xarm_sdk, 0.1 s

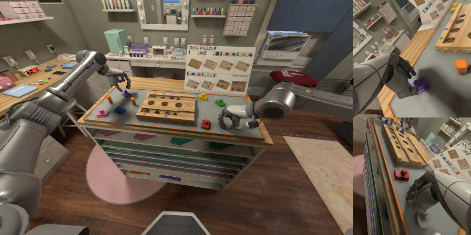R 529 -218 889, 3 2 -100, 79 61 4, 14, tips 16 36 134, 25 66 135, 7 67 135, -11 44 68. L 794 371 927, 3 -2 -100, -79 61 -4, 31, tips 15 -27 134, 26 -74 135, 6 -74 135, -11 -43 72. Camera 137 4 1324, 71 3 -70, 5 -100 0
right.set_servo_cartesian([528.9, -217.8, 889.2, 177.9, 0.3, 127.8])
right.set_gripper_position(118)
right.move_thumb(16.2, 35.9, 133.8)
right.move_index(25.3, 66.3, 135.3)
right.move_middle(6.8, 66.6, 134.9)
right.move_ring(-10.6, 43.9, 68.4)
left.set_servo_cartesian([794.2, 370.6, 926.9, -177.9, 0.1, -127.5])
left.set_gripper_position(252)
left.move_thumb(14.7, -27.0, 133.9)
left.move_index(25.6, -73.8, 135.1)
left.move_middle(6.5, -74.2, 135.2)
left.move_ring(-11.2, -43.1, 71.6)

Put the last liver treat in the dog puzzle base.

right.set_servo_cartesian([528.9, -217.8, 889.4, 177.8, 0.3, 127.7])
right.set_gripper_position(5)
right.move_thumb(18.0, 55.1, 126.9)
right.move_index(24.3, 56.3, 131.3)
right.move_middle(6.0, 57.9, 131.3)
right.move_ring(-10.6, 43.9, 65.4)
left.set_servo_cartesian([794.3, 370.8, 927.0, -177.9, 0.0, -127.5])
left.move_thumb(14.6, -27.2, 134.2)
left.move_index(25.4, -73.9, 135.6)
left.move_middle(6.5, -74.7, 135.2)
left.move_ring(-11.2, -43.1, 71.7)
